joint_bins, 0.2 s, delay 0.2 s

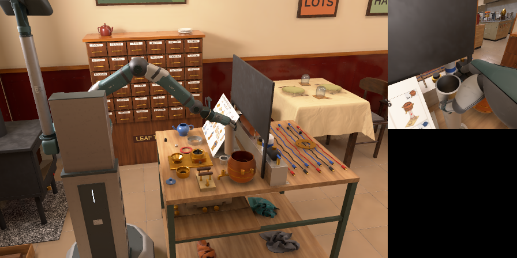R joints 96 50 84 -11 60, 19 -756 242, 47 -55 -70, -76 -65 0, 49, tips 15 15 124, 21 80 125, 4 80 125. Torso joints 703. Base. Camera -1502 -302 974, 89 -15 -43, -17 -99 -1

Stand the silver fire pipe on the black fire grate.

126 108 163 114 127 92 128 128 128 128 128 128 128 128 128 128 128 128 128
